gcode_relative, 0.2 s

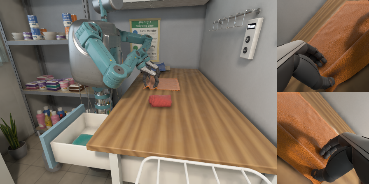R 398 -88 860, -1 0 -100, 100 5 -1, 41, tips 15 19 124, 21 75 125, 4 75 125. L 401 126 860, 0 0 -100, -100 9 0, 41, tips 15 -19 125, 21 -75 125, 4 -75 125. Base. Camera 487 -1004 1163, -17 92 -36, 98 18 -2

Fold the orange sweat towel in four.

T1 G91 G1 X-0.1 Y0.0 Z2.0 A0.0 B0.0 C0.0 S40.2
T2 G91 G1 X0.0 Y0.0 Z2.0 A0.0 B0.0 C0.0 S40.6
